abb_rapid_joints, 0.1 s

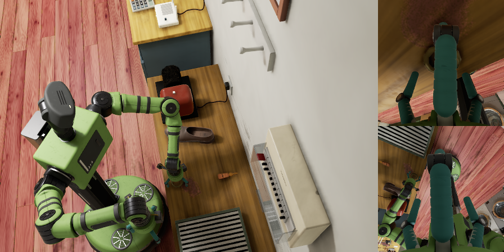R joints 137 30 -123 72 -51 98 -147, 507 -213 1248, 0 0 -100, 0 -100 0, 102. L joints 73 32 -125 94 -113 48 -82, 395 166 710, 0 0 -100, 39 -92 0, 102. Torso joints 769. Camera 851 -426 2498, -25 45 -86, 92 37 -8
T_ROB_R: MoveAbsJ [137.4,30.0,-122.5,72.0,-51.0,98.4,-146.9], vmax, fine, tool0;
T_ROB_R: g_MoveTo 101.9;
T_ROB_L: MoveAbsJ [72.8,32.2,-125.4,94.1,-113.2,48.5,-81.5], vmax, fine, tool0;
T_ROB_L: g_MoveTo 102.0;
Set_torso [769.1];

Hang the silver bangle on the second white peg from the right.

T_ROB_L: MoveAbsJ [72.7,32.3,-125.3,94.0,-113.2,48.5,-81.1], vmax, fine, tool0;
T_ROB_L: g_MoveTo 62.0;
